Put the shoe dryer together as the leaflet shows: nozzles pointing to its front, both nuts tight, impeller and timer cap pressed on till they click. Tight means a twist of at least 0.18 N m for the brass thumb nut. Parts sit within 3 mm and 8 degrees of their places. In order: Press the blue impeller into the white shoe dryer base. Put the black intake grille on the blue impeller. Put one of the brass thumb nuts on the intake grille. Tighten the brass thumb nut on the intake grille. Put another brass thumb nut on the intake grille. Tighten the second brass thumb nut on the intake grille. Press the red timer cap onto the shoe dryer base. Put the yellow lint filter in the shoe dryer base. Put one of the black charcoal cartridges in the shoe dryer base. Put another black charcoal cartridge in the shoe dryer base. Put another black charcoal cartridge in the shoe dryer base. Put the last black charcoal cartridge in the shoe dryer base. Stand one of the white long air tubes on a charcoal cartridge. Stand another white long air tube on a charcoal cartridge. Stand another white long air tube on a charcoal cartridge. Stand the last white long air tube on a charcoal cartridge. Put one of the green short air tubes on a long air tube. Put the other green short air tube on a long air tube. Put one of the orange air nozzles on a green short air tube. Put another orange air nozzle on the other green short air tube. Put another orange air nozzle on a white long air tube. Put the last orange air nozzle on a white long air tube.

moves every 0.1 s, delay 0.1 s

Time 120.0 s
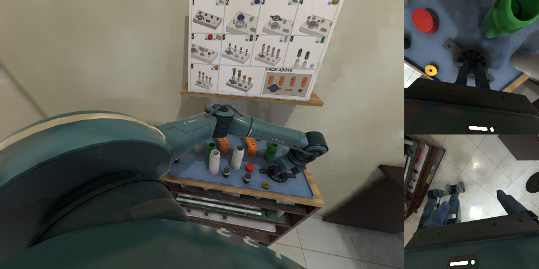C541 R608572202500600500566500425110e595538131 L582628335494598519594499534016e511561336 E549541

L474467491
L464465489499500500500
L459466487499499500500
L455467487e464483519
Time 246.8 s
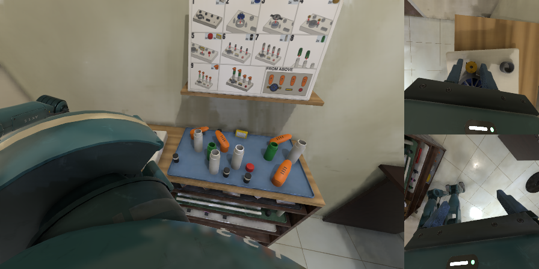C541 R608571202500600500566500425110e595538131 L352610364464592514534499594039e391541287 E549541

L503501499495500486500
L502502499494500486500
L501502500494500485500
L501501500495500485500
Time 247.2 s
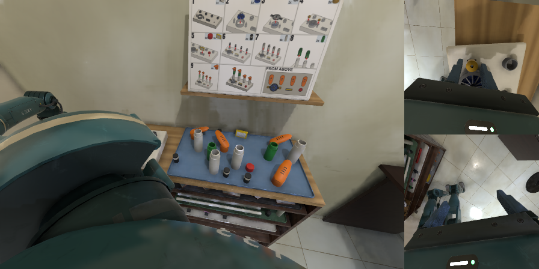C541 R608571202500600500566500425110e595538131 L353611364482598507534499594039e392543292 E549541

L501501500495500486500
L501500500497500492500
L500500500
L499500499500500500500
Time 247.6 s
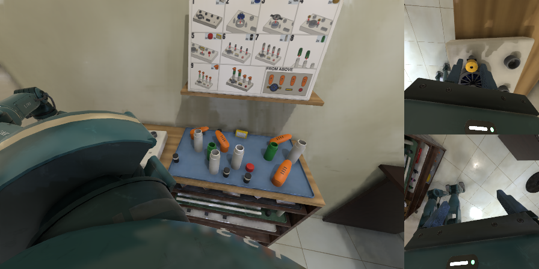C541 R608571202500600500566500425110e595538131 L354611364501600501534499594039e395546301 E549541

hold
hold
L500499501
L499498501500500500475
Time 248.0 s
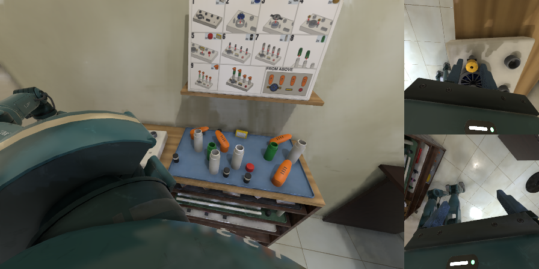C541 R608571202500600500566500425110e595538131 L354611364501600501534499594039e395546302 E549541

hold
L500499500
hold
hold
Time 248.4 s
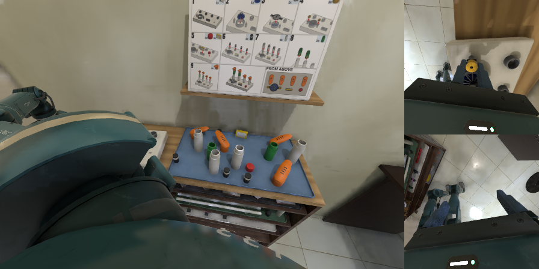C541 R608571202500600500566500425110e595538131 L353611364501600501534499594025e395545302 E549541

hold
L501500500500504500500
L501500500500522500500
L501500500500542500500
